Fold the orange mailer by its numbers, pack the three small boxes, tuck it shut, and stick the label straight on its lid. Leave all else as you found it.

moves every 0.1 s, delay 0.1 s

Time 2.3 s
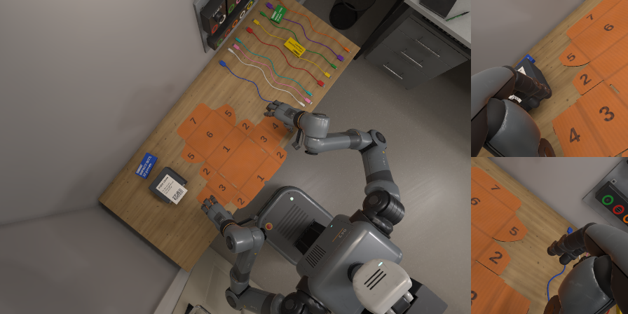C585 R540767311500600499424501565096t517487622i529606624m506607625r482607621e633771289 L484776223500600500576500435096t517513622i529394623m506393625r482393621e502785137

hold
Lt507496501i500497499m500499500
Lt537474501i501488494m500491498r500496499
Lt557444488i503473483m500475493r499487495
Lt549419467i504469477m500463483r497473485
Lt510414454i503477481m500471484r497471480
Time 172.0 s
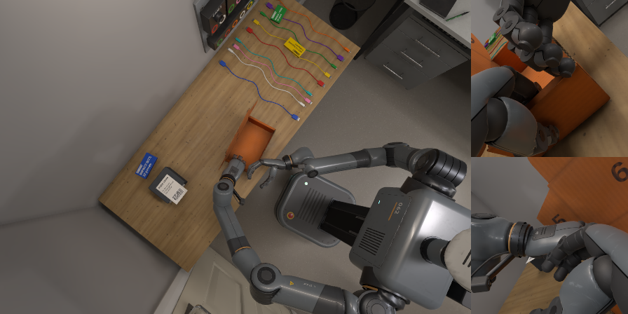C585 R519784252442512420419499558045t516516623i526578624m506578624r485578621e655767279 L499804265493599510450505414005t517453621i525432624m506432624r486432621e520708176

R499504499 Lt501496498i501503499r499502500
R500504500 Lt501497499i501503500r499502500
R500504500 Li501502500m500502499r499502500
R500505500 Lt501498499i501502500
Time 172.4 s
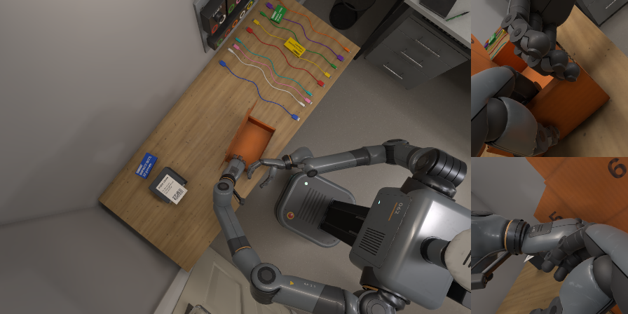C585 R519785252442512420419498558045t516516623i526578624m506578624r485578621e655766281 L499804265493599510450506414006t517454622i526431624m506432623r486432621e520709176

Li501501500m500501500
Li501501500
Li501501500
Lt500498500i501501500
Li501501500
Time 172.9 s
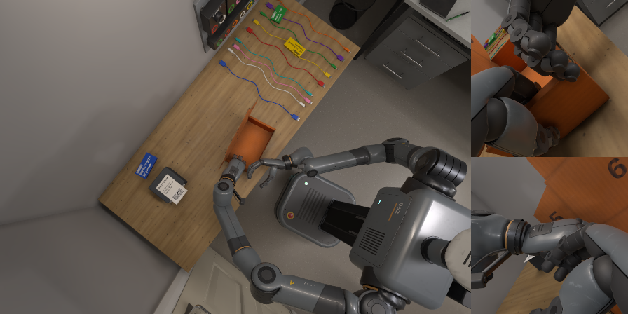C585 R519785252442512420419497559045t516516623i526578624m506578624r485578621e655766282 L500804265493599510450505414007t517454622i526431624m506431624r486432622e520709176

R500505501 Li501501500
R500506500r500501500 Li501502500r500502499
R500508500
hold
Lm500502500
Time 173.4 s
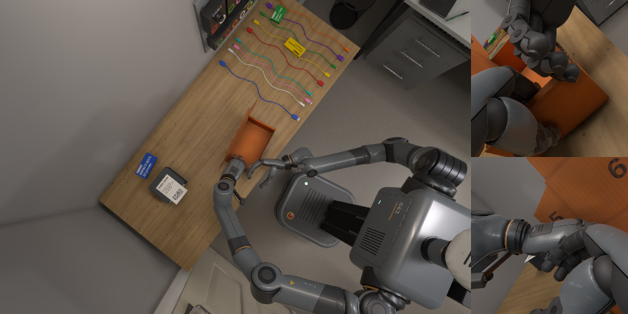C585 R519785252441512420419496559045t516516623i526578624m506578624r485578621e654766282 L500804265493599510450505414007t517454622i526431624m506431624r486433621e520709176

hold
Rr500502500
Lr500501500
R500509500
hold
Rr500503500
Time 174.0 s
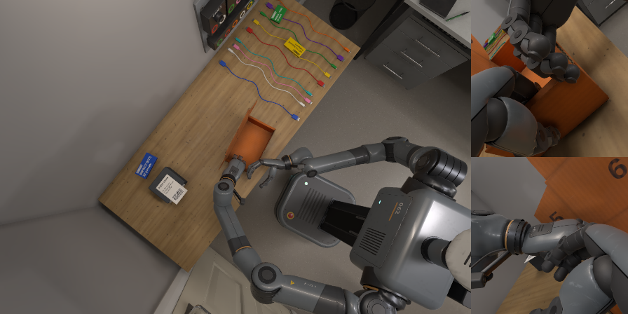C585 R519786252441512420419496559045t516516623i526578624m506578624r485577621e654766283 L500804265493599510450505414007t517454622i526431624m506432624r486432621e520709176

R500508500 Lt501497499r500502499
R500498500
R502489503499499497500
R509487513504498496500r500502500 Lr499501500
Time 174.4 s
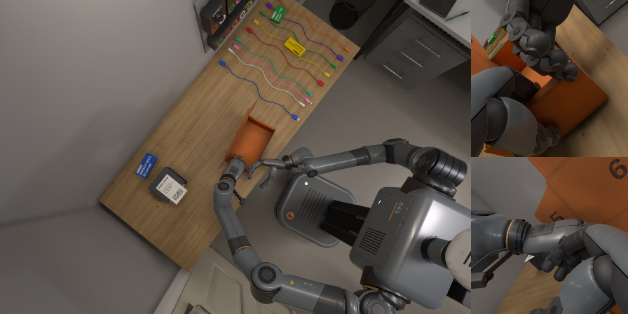C585 R519784252442513420419497558045t516516623i526578624m506578624r484580621e656767279 L500805265493599510450505414006t517454622i526431624m506432624r486433621e520709176

R518490523509497495500r500499500 Lt500497499
R524495531512496494500
R526497535514495493500
R525498538514494493500r500499500
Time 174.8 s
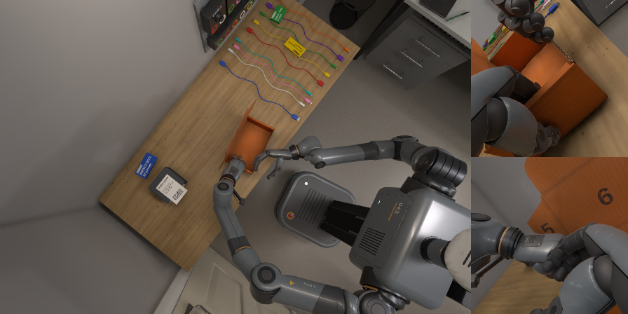C585 R529781265449532420415495553045t516516623i526578624m506578624r485579621e664762287 L499805265493599510450505414006t517454622i526431624m506432624r486433621e520709176

R522499540512493494500
R516499544509493495500
R511498547506494496500
R508498549504494497500e496462540
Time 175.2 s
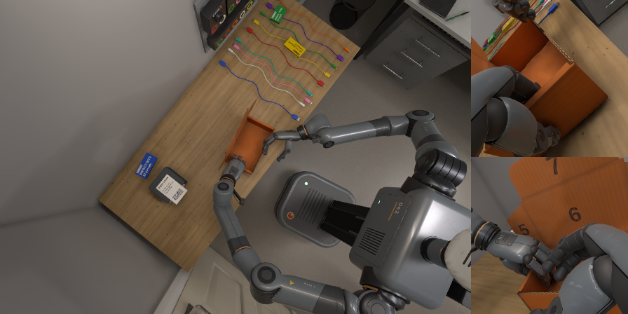C585 R536781282458546422411495545045t516516623i526578624m506578624r485578621e667750305 L499805265493599510450505414006t517454622i526431624m506432624r486433621e520709176

R507497550504494497500
R506496549504494497500
R507496549503494497500
R507496549503494497500
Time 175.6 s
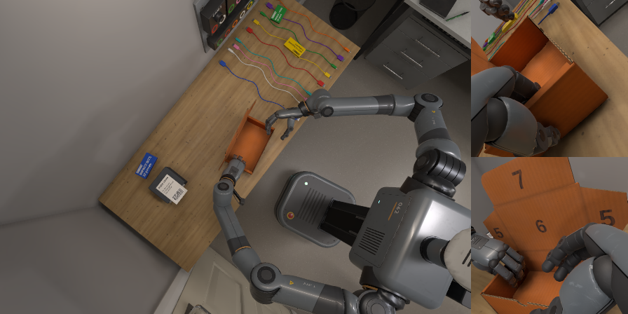C585 R540780306468553422407496536045t516516623i526578624m506578624r485578621e664739317 L499805265493599510450505414006t517454622i526431624m506432624r486433621e520709176

R507497549504494497500
R505497550504494497500
R502496550504494497500
R497492549504494497500
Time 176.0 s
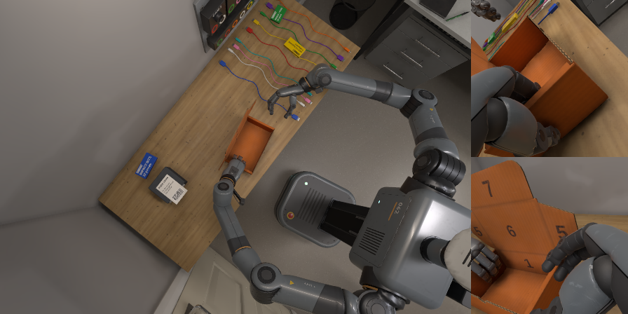C585 R543778328477558422404498527045t516516623i526578624m506578624r485578621e656737321 L499805265493599510450505414006t517454622i526431624m506432624r486433621e520709176

R493490544504495497500
R494493526502497498500
R497498509501499499500
R500500500
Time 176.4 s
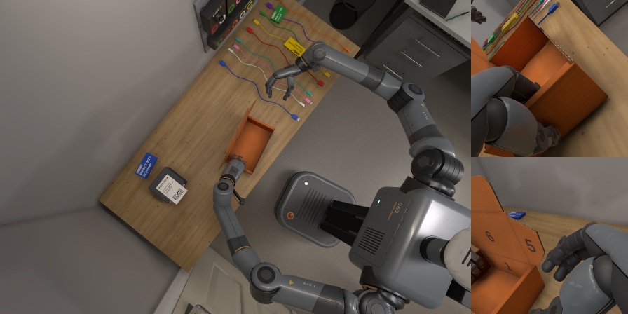C585 R540775340483561423402500522045t516516623i526578624m506578624r485578621e646734324 L499805265493599510450505414006t517454622i526431624m506432624r486433621e520709176

hold
hold
L499501499 B500500499
R501501501 B500500498
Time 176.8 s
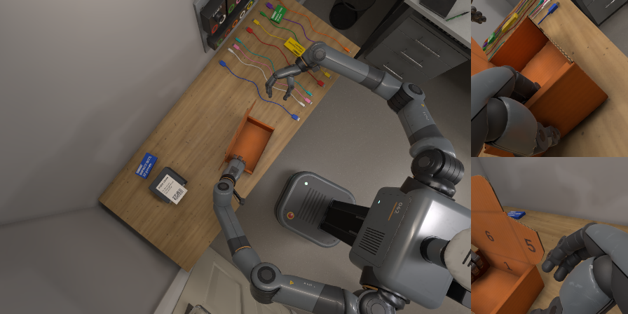C585 R541775340483562423402500522045t516516623i526578624m506578624r485578621e646734324 L499805265493599510450505414006t517454622i526431624m506432624r486433621e520709176

R503501502 L499501498i500502499 B500500496
R503500502500501500500 L499501497500499500500 B500500494
R504500502 L498501497 B500500492
R504500503500501500500 L498500497500499500500r500501500 B500500490
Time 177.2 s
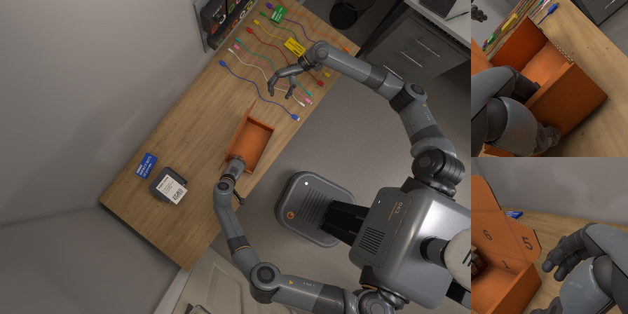C585 R544775342481562424403500524045t516516623i526578624m506578624r485578621e649734323 L500805265493599510449505414006t517455622i526431624m506432624r486433621e519709177

R504500503 L498500495500499500500 B500500489
R503500502 L497500493500498500500 B500500488
R503500502500501500500 L496500491500498500500r500501500 B500500487
R503499502 L495500489500498500500 B500500486
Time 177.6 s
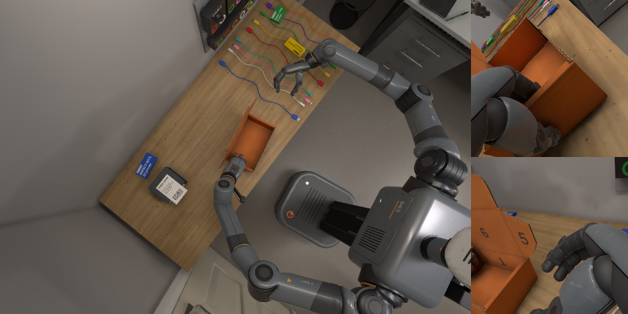C585 R550775346477562425404500529045t516516623i526578624m506578624r485578621e655734323 L500805267493599510448505415006t516455622i526431624m506432624r486433621e518708178

R503500501 L494501488500497500500 B500500485
R503500501 L494501487500497500500r500501500 B500500484
R503500501 L493500486500497500500 B500500482
R503500502500501500500 L493501485499497500500 B500500481
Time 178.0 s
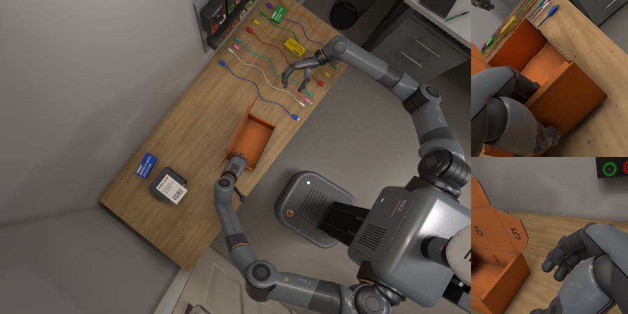C585 R558775350474562426406500533045t516516623i526578624m506578624r485578621e660734322 L501805268493599510448505415006t517455622i526431624m506432624r486434621e516707178

R503500502 L492501484499497500500t500496499r500502499 B500500480
R502500501 L493500483500496499500 B500500479
R502500501 L492501481500496499500r500501500 B500500478
R502500501 L491501481500496500500 B500500478
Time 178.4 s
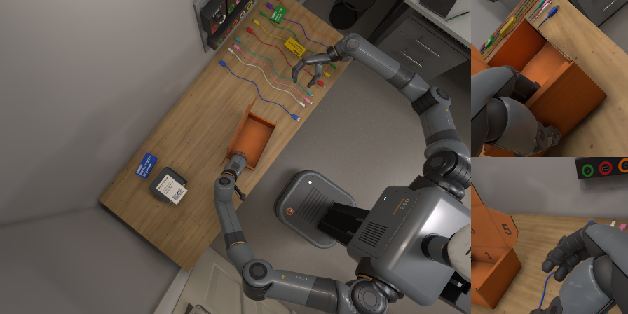C585 R570775356468562428409500541045t516516623i526578624m506578624r485578621e670734319 L502805269494599510447505415006t516455623i526431624m506432624r486434621e513706180

R502500501500501500500 L490500480500496500500 B500500478
L490500479500496500500 B500500477
R501500500 L490501479500496500500 B500500476
R502500500 L490501479500495500500 B500500476
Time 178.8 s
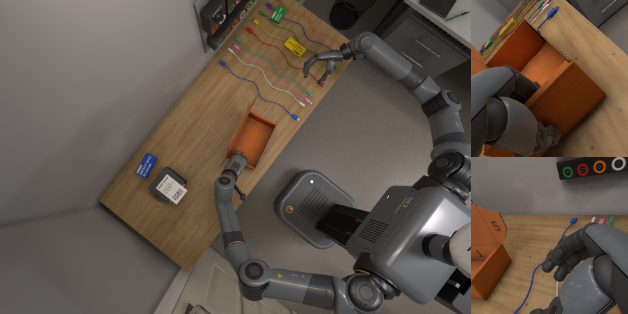C585 R581775360462562431412500548045t516516623i526578624m506578624r485578621e679734316 L502805270494599510447505416006t516455623i526431624m506432624r486434621e511705180

L489500479500495500500 B500500475
L489501478500495500500 B500500475
R500500501 L489501478500495500500t501495498 B500500475
L489500477500495500500 B500500476
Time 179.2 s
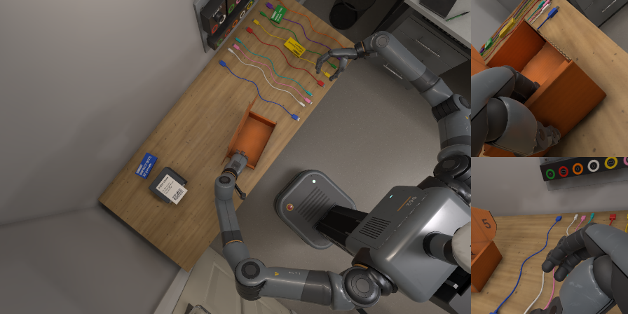C585 R594775364457562434416500554045t516516623i526578624m506578624r485578621e688734313 L502805270494599510447506416006t516454623i526431624m506432624r486434621e508703181

L489501477500495500500 B500500476
R499500499 L489501477500496500500 B500500477
L489500477499496500500 B500500477
L489500477499495500500i500503500 B500500477
